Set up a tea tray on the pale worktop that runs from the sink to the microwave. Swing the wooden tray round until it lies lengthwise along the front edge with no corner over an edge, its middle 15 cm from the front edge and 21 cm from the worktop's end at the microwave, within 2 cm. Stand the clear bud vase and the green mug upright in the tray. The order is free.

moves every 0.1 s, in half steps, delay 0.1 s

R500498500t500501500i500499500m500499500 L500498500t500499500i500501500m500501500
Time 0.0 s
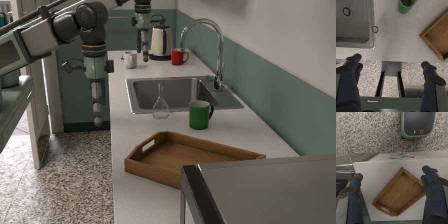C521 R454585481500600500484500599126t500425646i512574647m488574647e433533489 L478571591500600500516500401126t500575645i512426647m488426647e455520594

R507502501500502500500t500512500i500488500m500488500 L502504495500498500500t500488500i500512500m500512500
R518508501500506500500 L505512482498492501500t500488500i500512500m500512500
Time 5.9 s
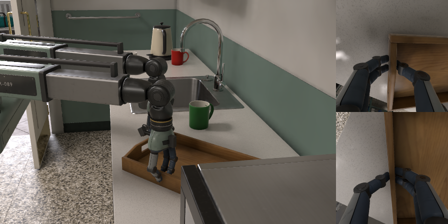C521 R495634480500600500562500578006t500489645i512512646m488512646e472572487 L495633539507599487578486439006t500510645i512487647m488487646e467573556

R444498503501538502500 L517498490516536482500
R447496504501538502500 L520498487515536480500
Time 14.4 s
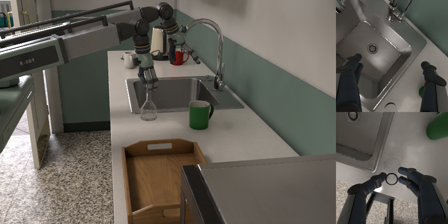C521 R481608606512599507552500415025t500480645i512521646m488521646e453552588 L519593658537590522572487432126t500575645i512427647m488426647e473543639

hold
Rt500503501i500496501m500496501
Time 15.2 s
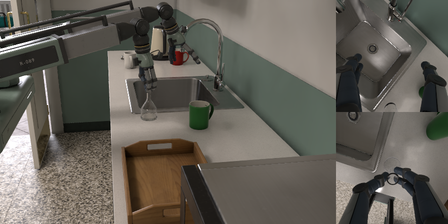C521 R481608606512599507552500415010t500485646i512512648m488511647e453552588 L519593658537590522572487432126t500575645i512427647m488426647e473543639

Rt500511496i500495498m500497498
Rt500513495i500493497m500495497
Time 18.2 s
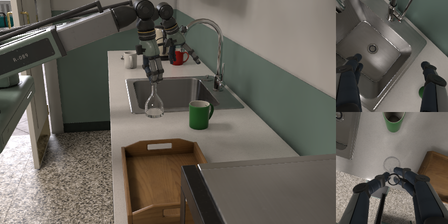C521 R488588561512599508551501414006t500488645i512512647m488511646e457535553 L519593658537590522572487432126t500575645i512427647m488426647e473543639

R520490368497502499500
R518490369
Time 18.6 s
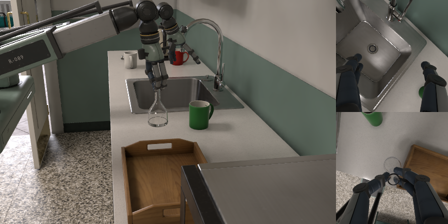C521 R492586538512599507551500414006t500488645i512512647m488511646e460534534 L520593658537590522572487432126t500575645i512427647m488426647e473543639

R518494369
R520496368
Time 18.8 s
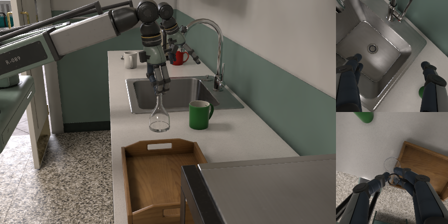C521 R493586530512599507551500414006t500488645i512512647m488511646e462534525 L520593658537590522572487432126t500575645i512427647m488426647e473543639

R520498368
R520500368500502500500
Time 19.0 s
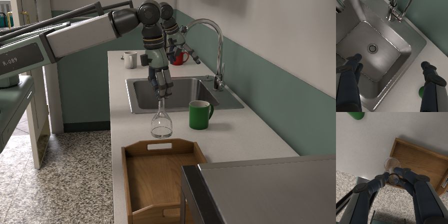C521 R495586515512599507551500414006t500488645i512512647m488511646e464533515 L520593658537590522572487432126t500575645i512427647m488426647e473543639

R519502371
R519506371
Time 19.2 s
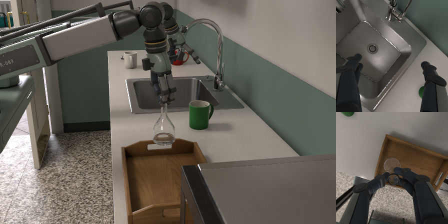C521 R497586503512599507550500414006t500488645i512512646m488511646e466533506 L520593658537590522572487432126t500575645i512427647m488426647e473543639

R517512372
R517520372
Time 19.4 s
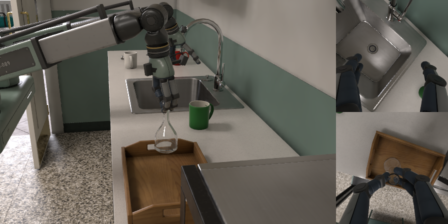C521 R499587495512599507550500413006t500488645i512512646m488511646e468534496 L520593658537590522572487432126t500575645i512427647m488426647e473543639

R517530376
R516542383497502499500
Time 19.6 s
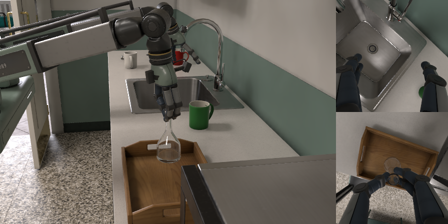C521 R500588484512599507550501413006t500488645i512512646m488511646e470535486 L520593658537590522572487432126t500575645i512427647m488426647e473543639

R514554408
R508560435
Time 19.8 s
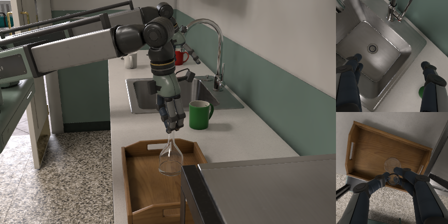C521 R502593471512599507550500413006t500488645i512512646m488511646e472538477 L520593658537590522572487432126t500575645i512427647m488426647e473543639

R504556465500502500500
R501546487
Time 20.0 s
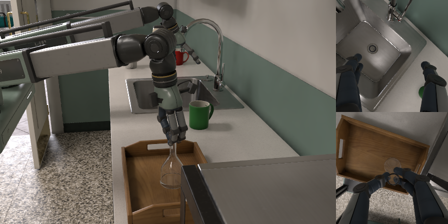C521 R503599465512599507549500413006t500488645i512512646m488511646e473542472 L520593658537590522572487432126t500575645i512427647m488426647e473543639

R499534498
R498526501
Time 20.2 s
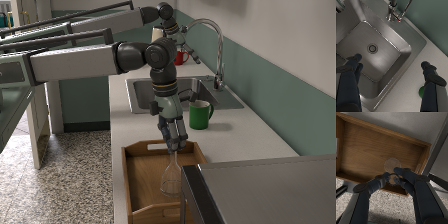C521 R503603464512599507549500413006t500488645i512512646m488511646e473546470 L520593658537590522572487432126t500575645i512427647m488426647e473543639

hold
R500504500
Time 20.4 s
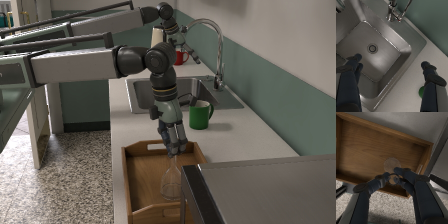C521 R503606464512599507549500413006t500488645i512512646m488511646e473549470 L520593658537590522572487432126t500575645i512427647m488426647e473543639

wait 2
R498500501t500505498i500496499m500497499
Rt500500501i500499500m500500501
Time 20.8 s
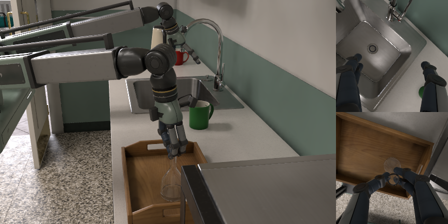C521 R503606464512599507549500413006t500488645i512512646m488511646e473550470 L519593658537590522572487432126t500575645i512427647m488426647e473543639

Rt500498500i500502500m500502500
Rt500496500i500504500m500504500
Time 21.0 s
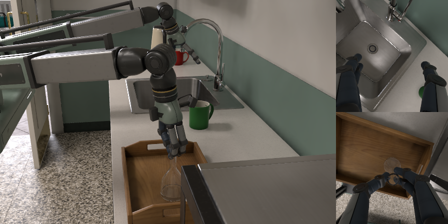C521 R503606464512599507549500413008t500487645i512512647m488511647e473550470 L519593658537590522572487432126t500575645i512427647m488426647e473543639

Rt500490499i500511499m500512499
Rt500488500i500511500m500512500
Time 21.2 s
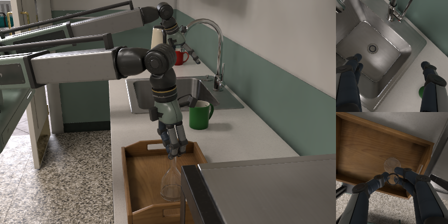C521 R503606464512599507549500413011t500485646i512514647m488512646e473550470 L519593658537590522572487432126t500575645i512427647m488426647e473543639

Rt500492500i500507500m500508500
Rt500498500
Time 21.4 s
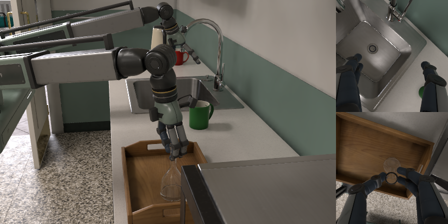C521 R503606464512599507549500413026t500478645i512521646m488520646e473550470 L520593658537590522572487432126t500575645i512427647m488426647e473543639

R498490501t500491500i500510500m500510500
R498476501m500510500
